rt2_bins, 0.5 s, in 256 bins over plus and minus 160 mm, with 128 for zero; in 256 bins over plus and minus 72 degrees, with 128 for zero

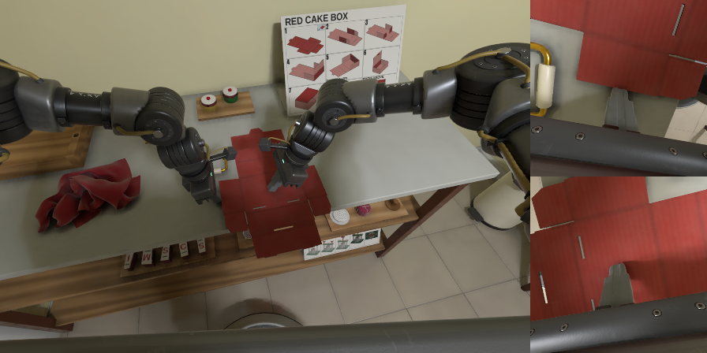R 502 -39 17, -8 41 -91, 98 19 0, 0. L 475 114 14, 3 -18 -98, -98 -18 0, 0. Base. Camera 121 -2 591, 59 -2 -81, -4 -100 0

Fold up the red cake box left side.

0 128 128 128 128 128 128 254 130 117 145 115 125 128 255 128 128 128
